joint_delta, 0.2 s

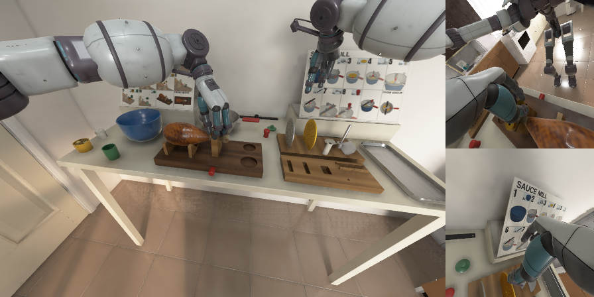R joints 147 45 -95 82 66 -99 81, 889 -370 241, -1 -1 -100, 64 -77 0, 59, tips 21 4 153, 21 112 155, 9 54 93. L joints 141 31 -97 84 139 -88 -86, 708 28 140, 1 -1 -100, 76 65 0, 12, tips 30 -43 153, 34 -77 155, 8 -74 154. Torso joints 279. Base. Head 0 36. Camera 266 -1 393, 80 0 -60, 0 -100 0

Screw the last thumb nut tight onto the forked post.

R500500500500500500500499t500500500i500500500m500500499 L500497501498498491496488t498500500i499500500m499500500 B500500500 E500500
